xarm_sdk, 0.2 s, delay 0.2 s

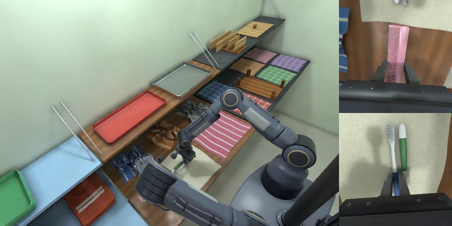R 512 -8 19, 0 0 -100, 100 0 0, 13. L 523 240 74, 0 0 -100, -100 0 0, 39. Base. Camera 80 439 1013, 55 -47 -69, -71 -69 -10
right.set_servo_cartesian([511.9, -8.5, 19.1, -180.0, 0.1, 90.1])
right.set_gripper_position(102)
left.set_servo_cartesian([522.9, 240.4, 73.5, 179.9, -0.1, -89.8])
left.set_gripper_position(304)
base.move(0.0, 0.0, 0.0)

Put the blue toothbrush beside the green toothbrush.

right.set_servo_cartesian([510.4, -9.1, 32.5, -180.0, 0.1, 90.1])
right.set_gripper_position(221)
left.set_servo_cartesian([522.9, 240.2, 73.6, 179.9, 0.0, -89.8])
left.set_gripper_position(276)
base.move(0.1, 0.1, 0.0)
